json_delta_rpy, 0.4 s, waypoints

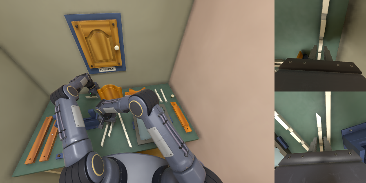R 366 244 48, 0 0 -100, -3 100 0, 22. L 629 431 49, 11 -20 -97, 99 13 8, 23. Base. Camera 53 11 769, 67 7 -74, 11 -99 0

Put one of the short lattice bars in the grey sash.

{"right": {"position": {"x": 1.4, "y": 1.1, "z": -32.9}, "rotation": {"roll": 0.2, "pitch": -0.1, "yaw": -0.3}}, "left": {"position": {"x": -0.6, "y": -0.1, "z": 0.6}}, "base": {"forward": 0.0, "left": -0.1, "turn_left": 0.0}}
